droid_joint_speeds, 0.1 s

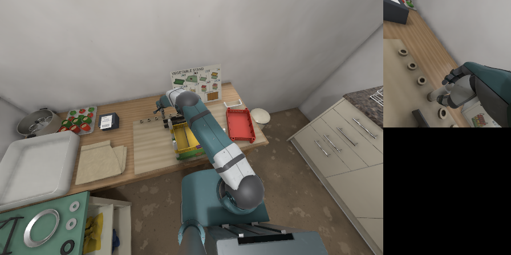R joints -29 70 66 8 0, 684 360 88, 0 0 -100, 88 48 0, 29, tips 15 26 124, 24 69 126, 7 69 125. Torso joints 778. Base. Head -4 58. Camera 9 169 895, 53 -3 -84, -6 -100 0

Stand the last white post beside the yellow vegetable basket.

[0.00, 0.00, 0.00, 0.00, 0.00, 0.72, -0.001, 0.032, -0.003, 0.000, -0.034, -0.003, 0.000, -0.020, 0.007, 0.000, 0.000, 0.000, 0.00, 0.00, 0.00]
